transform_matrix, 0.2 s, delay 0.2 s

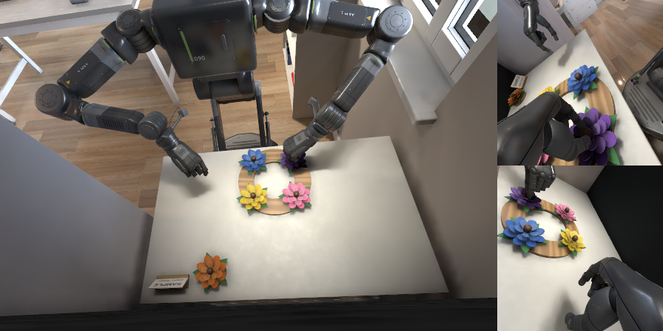R 351 -102 106, 0 0 -100, 66 75 0, 32, tips 15 14 124, 15 79 125, 7 43 74, -10 40 66, -22 39 59. L 303 246 59, 0 0 -100, -18 98 0, 4, tips 15 -33 124, 15 -60 125, 7 -44 63, -10 -43 56, -22 -42 51. Base. Camera 786 154 868, -49 -8 -87, 4 99 -12
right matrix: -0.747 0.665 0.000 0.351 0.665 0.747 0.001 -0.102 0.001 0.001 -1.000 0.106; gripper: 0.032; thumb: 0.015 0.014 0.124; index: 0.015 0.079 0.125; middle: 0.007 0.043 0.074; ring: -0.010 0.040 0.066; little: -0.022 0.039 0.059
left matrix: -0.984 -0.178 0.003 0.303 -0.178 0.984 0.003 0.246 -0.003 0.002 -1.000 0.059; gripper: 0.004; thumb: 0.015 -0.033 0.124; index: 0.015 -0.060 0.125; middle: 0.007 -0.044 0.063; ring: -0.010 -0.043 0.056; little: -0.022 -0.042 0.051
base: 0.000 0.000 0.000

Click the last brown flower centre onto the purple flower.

right matrix: -0.747 0.665 -0.001 0.351 0.665 0.747 0.002 -0.102 0.002 0.001 -1.000 0.106; thumb: 0.015 0.015 0.124; middle: 0.007 0.044 0.074; little: -0.021 0.039 0.058
left matrix: -0.931 -0.365 0.004 0.357 -0.365 0.931 0.002 0.279 -0.005 0.001 -1.000 0.095; gripper: 0.012; thumb: 0.015 -0.026 0.124; index: 0.015 -0.067 0.125; middle: 0.007 -0.044 0.066; ring: -0.010 -0.042 0.059; little: -0.022 -0.041 0.053
